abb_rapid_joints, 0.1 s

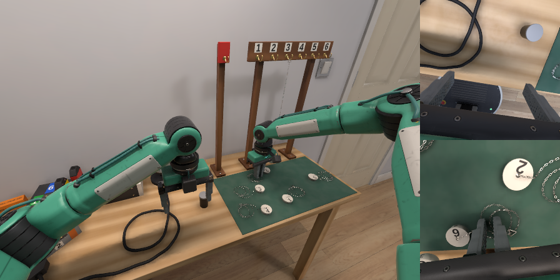R joints -60 132 34 85 115 -61 15, 637 -438 15, 1 -1 -100, -12 99 -1, 12. L joints 77 1 -65 96 78 -115 89, 492 -97 132, 0 0 -100, 0 -100 0, 110. Torso joints 433. Camera 140 -33 527, 82 -30 -49, -34 -94 0
T_ROB_R: MoveAbsJ [-59.9,132.4,34.3,85.4,114.8,-61.1,14.8], vmax, fine, tool0;
T_ROB_R: g_MoveTo 11.8;
T_ROB_L: MoveAbsJ [76.9,1.2,-64.9,95.7,78.1,-115.5,89.0], vmax, fine, tool0;
T_ROB_L: g_MoveTo 110.0;
Set_torso [433.2];

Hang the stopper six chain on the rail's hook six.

T_ROB_R: MoveAbsJ [-60.0,132.4,34.3,85.3,114.8,-61.0,14.8], vmax, fine, tool0;
